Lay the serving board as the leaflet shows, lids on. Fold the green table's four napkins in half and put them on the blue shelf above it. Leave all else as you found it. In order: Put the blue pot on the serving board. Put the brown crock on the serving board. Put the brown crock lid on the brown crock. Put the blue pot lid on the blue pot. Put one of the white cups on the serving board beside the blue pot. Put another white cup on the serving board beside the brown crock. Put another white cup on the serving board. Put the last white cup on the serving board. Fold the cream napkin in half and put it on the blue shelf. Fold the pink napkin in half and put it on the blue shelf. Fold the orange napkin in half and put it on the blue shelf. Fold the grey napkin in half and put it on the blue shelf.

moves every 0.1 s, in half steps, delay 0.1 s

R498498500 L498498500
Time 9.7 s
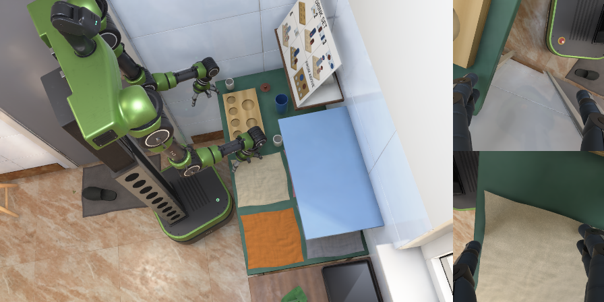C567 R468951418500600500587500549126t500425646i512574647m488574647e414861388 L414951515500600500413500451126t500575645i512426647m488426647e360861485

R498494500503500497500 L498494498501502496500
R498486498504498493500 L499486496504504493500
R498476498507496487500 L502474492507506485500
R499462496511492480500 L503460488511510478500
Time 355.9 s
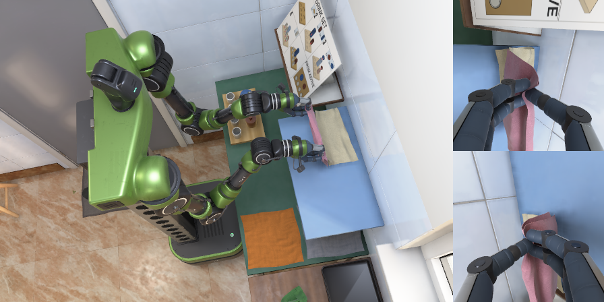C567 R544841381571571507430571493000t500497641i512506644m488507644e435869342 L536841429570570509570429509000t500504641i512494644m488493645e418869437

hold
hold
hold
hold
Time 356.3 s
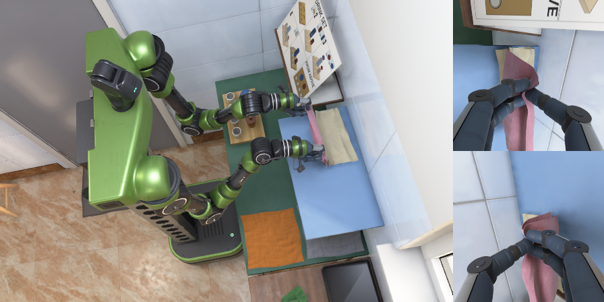C567 R544841381571571507430571493000t500497641i512506644m488507644e435869342 L535841429570570509570429509000t500504641i512494644m488493645e418869437

R498504500 L496504499
R498510500 L494508499
R498518500 L490516498
R498526500 L488522497
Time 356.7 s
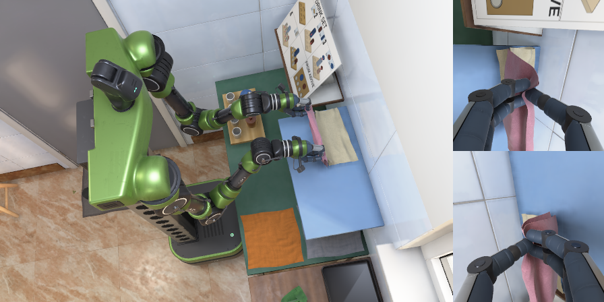C567 R544842381571571507430571493000t500497641i512506644m488507644e434869341 L535842429570570509570429509000t500504641i512494644m488493645e418869437

R498532500 L486528497
R496536499 L484532497
R494538499500500498500 L482534496
R490538498 L479534495
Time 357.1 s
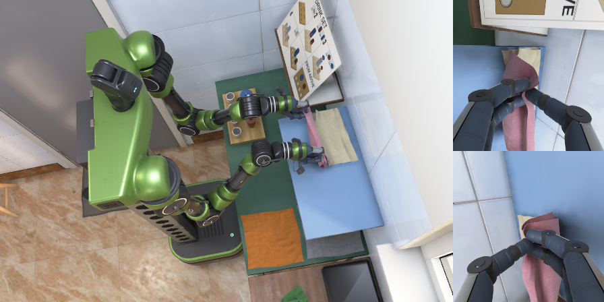C567 R544847381571571507430571493000t500497641i512506644m488507644e432870340 L534846429570570509570429509000t500504641i512494644m488493645e414870438

R484536498501500496500 L476534497500500498500
R478534497 L474534496
R474532496499500496500 L472532496
R470530495 L470530495500500498500
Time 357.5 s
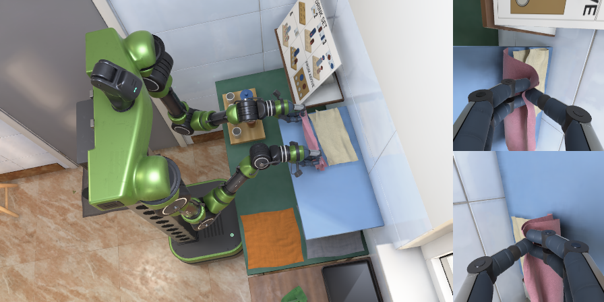C567 R542853381572569507431572494000t500497641i512506644m488507644e427870337 L530852428571570509569428509000t500504641i512494644m488493645e408870439

R468528495 L470530495501500496500
R468528495501500496500 L470530495
R468528495 L470530495499500496500
R469528493501500496500 L470530495501500496500
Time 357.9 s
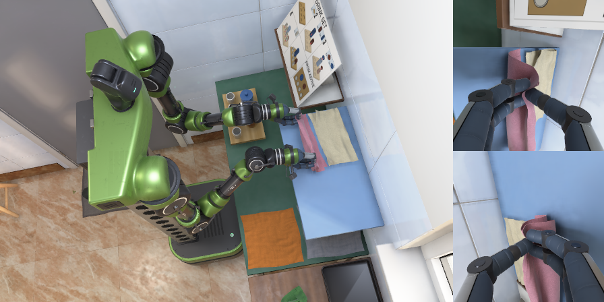C567 R537857380573568507432573493000t500497641i512506644m488507644e421871333 L526857428572569510568427509000t500504641i512494644m488493645e401871441

R467528493501500496500 L470530495501500496500
R466528495501500496500 L470530495501500496500
R464528494501500496500 L470530495501500494500
R466526495499500496500 L468528495
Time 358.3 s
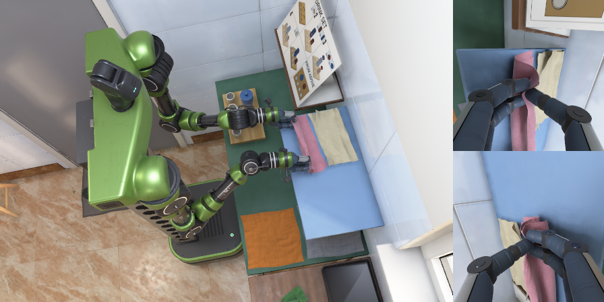C567 R533862379574567507433574494000t500497641i512506644m488507644e415871329 L522861427573567510567426509000t500504641i512494644m488493645e394870443

R466524495499500496500 L470526495499500494500
R468522495499500496500 L470522495
R474518496501500496500 L477518495
R480512498 L480514496500500498500
